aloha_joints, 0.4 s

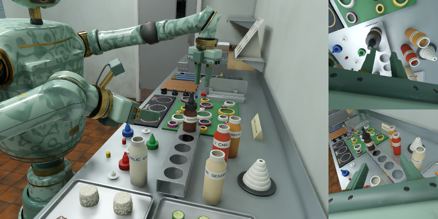R joints 61 68 -46 119 -88 49 -35, 496 -180 1145, 45 80 -41, 87 -49 0, 72. L joints 107 16 -85 54 140 -129 -36, 602 150 1135, -1 0 -100, 87 -50 -1, 32. Torso joints 343. Base. Camera 684 -705 1387, -23 89 -39, 97 26 2
[1.868, 0.285, -1.481, 0.938, 2.442, -2.245, -0.621, 0.29, 1.059, 1.184, -0.801, 2.076, -1.535, 0.850, -0.614, 0.66, 0.343, 0.000, 0.000, 0.000]

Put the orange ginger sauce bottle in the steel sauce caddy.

[1.870, 0.289, -1.482, 0.948, 2.444, -2.245, -0.615, 0.29, 1.058, 1.188, -0.799, 2.080, -1.533, 0.848, -0.612, 0.66, 0.343, 0.025, -0.006, 0.000]
